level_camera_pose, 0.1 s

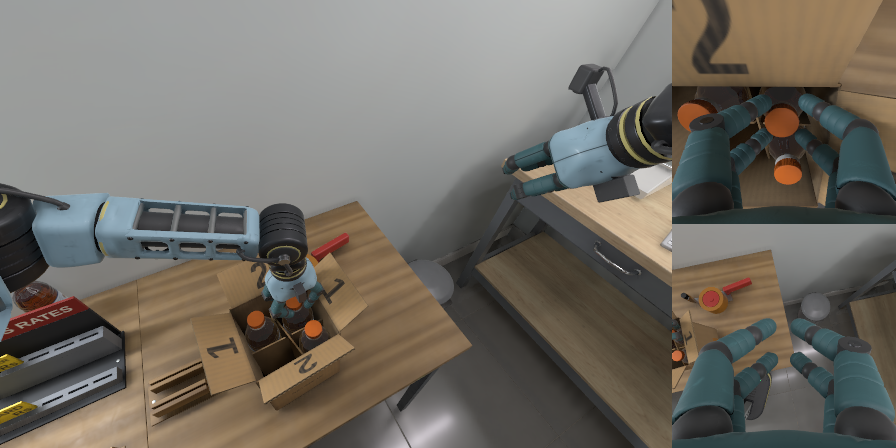R 265 271 328, -15 82 55, 97 0 26, 12, tips 19 -14 131, 19 14 131, -19 14 131, -19 -14 131. L -82 541 284, -3 100 7, 86 -1 51, 23, tips 20 21 131, 19 -19 131, -19 -19 131, -19 19 131. Base. Head 0 48. Camera 749, 0 74 67, 100 0 0
R566568332485582555597500526012t500500500i500500500m500500500r500500500 L480635321497600507586499551023t500500500i500500500m500500500r500500500 B500500500 E500500

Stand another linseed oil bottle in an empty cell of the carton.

Ri500501501m500501501r500499501 L480635321497600507586499551026t498500500i500498500m500498500r500502500
